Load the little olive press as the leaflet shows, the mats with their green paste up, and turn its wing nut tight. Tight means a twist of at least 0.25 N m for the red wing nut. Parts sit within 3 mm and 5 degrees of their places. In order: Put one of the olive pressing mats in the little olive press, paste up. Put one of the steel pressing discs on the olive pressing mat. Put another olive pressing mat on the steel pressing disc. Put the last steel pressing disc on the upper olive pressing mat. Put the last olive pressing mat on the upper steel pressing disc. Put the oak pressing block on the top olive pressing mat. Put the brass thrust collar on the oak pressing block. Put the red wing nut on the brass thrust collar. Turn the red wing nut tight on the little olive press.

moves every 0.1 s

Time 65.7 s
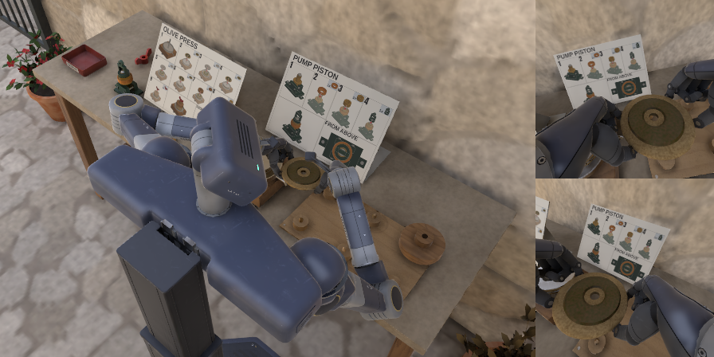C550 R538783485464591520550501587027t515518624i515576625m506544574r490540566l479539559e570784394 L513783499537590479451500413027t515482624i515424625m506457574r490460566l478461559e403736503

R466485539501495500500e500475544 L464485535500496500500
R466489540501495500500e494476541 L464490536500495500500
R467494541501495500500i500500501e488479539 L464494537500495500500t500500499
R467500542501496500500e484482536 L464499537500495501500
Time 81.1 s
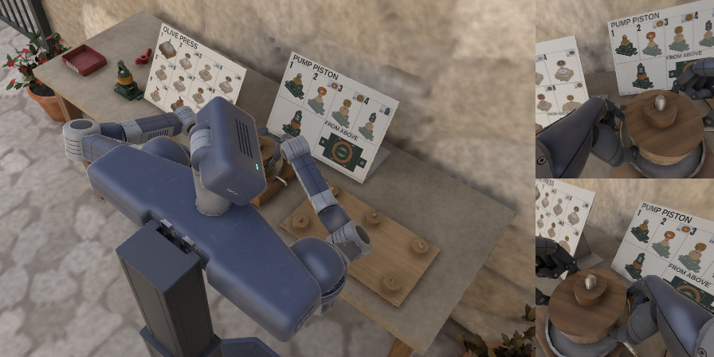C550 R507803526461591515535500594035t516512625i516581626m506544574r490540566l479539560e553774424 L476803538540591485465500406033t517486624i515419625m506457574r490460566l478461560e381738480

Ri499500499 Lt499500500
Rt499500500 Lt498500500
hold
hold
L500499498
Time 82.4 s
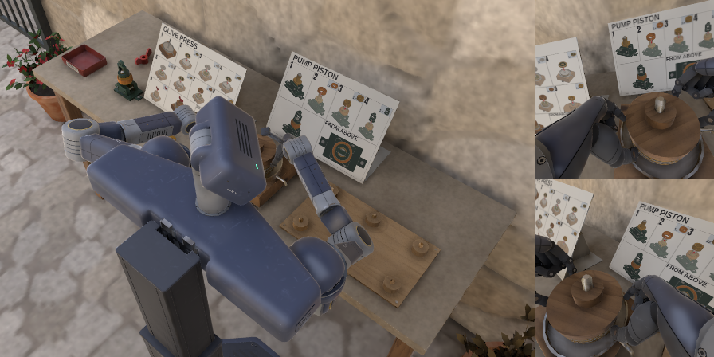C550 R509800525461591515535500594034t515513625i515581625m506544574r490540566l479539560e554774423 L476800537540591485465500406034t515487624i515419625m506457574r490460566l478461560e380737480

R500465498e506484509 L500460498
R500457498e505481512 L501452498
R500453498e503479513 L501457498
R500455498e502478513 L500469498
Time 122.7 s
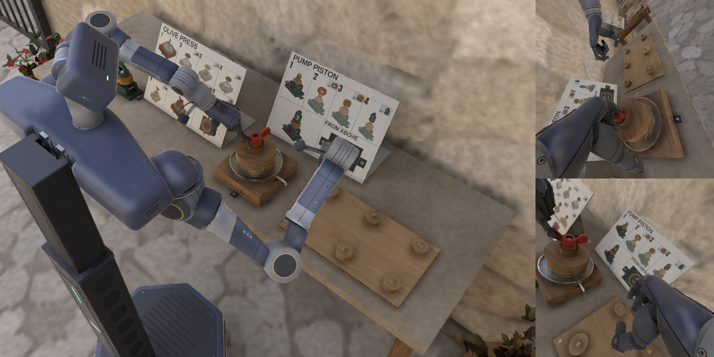C550 R539779491483598504519500598028t516517606i516577608m506544574r490540566l478539559e508771411 L471782529506599516404501528066t515507625i514395624m506457574r490460566l479460559e379717572

Li495503499
Li495503499
Li496503499
L500499505501497501500i497502499
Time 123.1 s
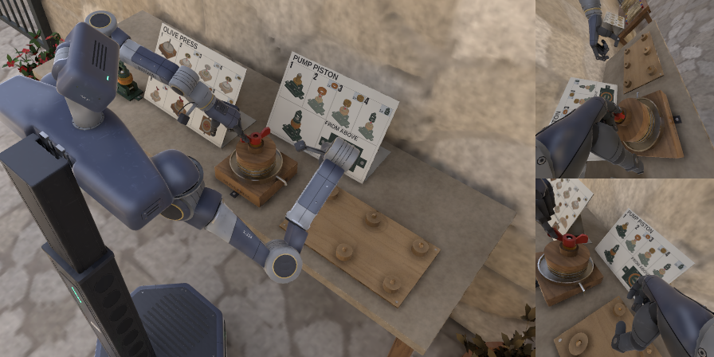C550 R539779491483598504519500598028t516517606i516577608m506544574r490540566l478539559e508772411 L472782529505599516404501528066t515507625i513396624m506457574r490460566l479460559e379717572

L505495503i497502499
L507486501i497501499
L504471501i498498498e502483496
L495460502i499496498e491478496
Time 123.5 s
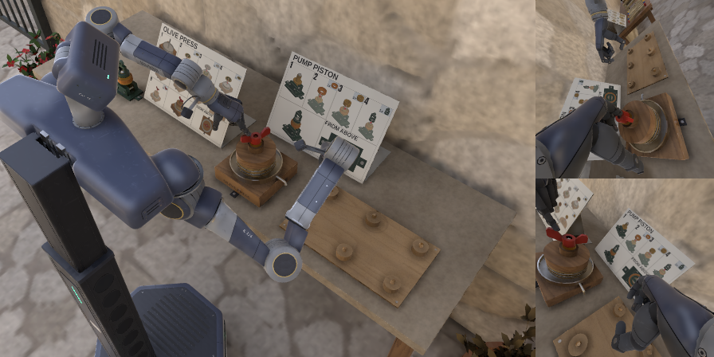C550 R539780491483598504519500598028t516517606i516577608m506544574r490540566l478539559e508772411 L474774529504598517403500526063t515507625i511400625m506457574r490460566l479460559e382713571

L481457502i502497499e479486499
L468463501500499500500i503499500e469502504
L458472503e463515506
L458480505e464520505
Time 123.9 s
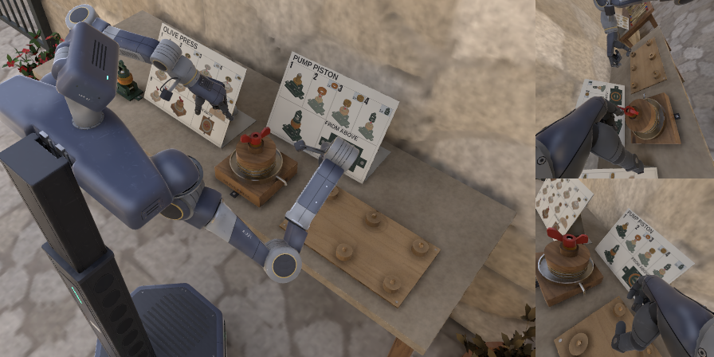C550 R539779491483598504519500598028t516517606i516577608m506544574r490540566l478539559e508772411 L460759530505598517403500525062t515507625i514403626m506457574r490460566l479460559e369712572

L468486504e473520504
L480492502e486517502
L491497500
hold
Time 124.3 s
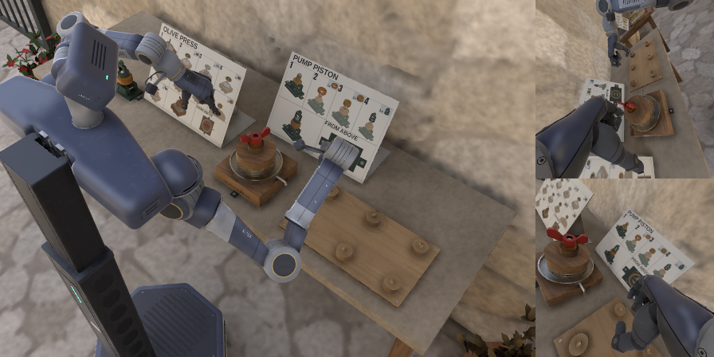C550 R539779491483598504519500598028t516517606i516577608m506544574r490540566l478539559e508772411 L452756531504598517403500525062t515507625i515403626m506457574r490460566l479460559e361718572

hold
L499500500
hold
hold
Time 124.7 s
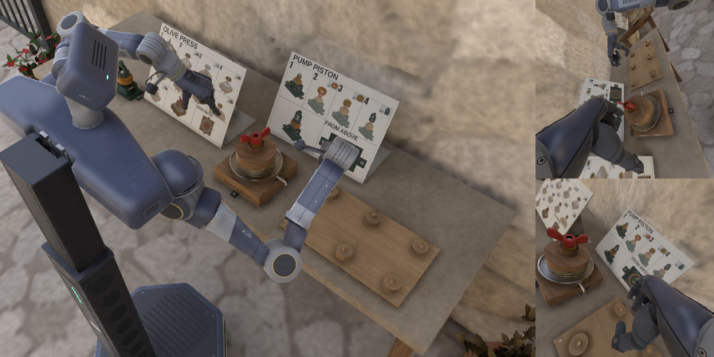C550 R539779491483598504519500598028t516517606i516577608m506544574r490540566l478539559e508772411 L453756531504598517403500525062t515507625i515403626m506457574r490460566l479460559e361718572

hold
hold
hold
hold
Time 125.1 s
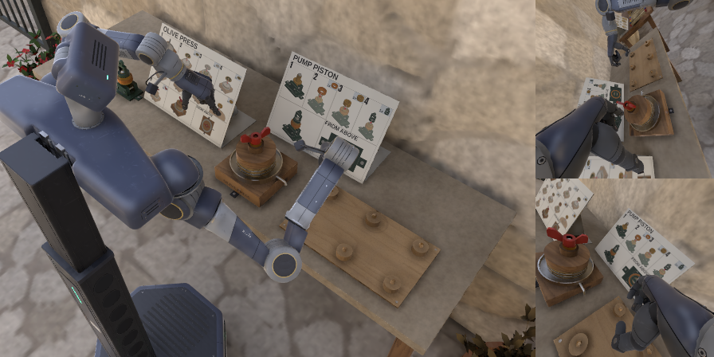C550 R539779491483598504519500598028t516517606i516577608m506544574r490540566l478539559e508772411 L453756531504599517403500525062t515507625i515403626m506457574r490460566l479460559e361718572

done
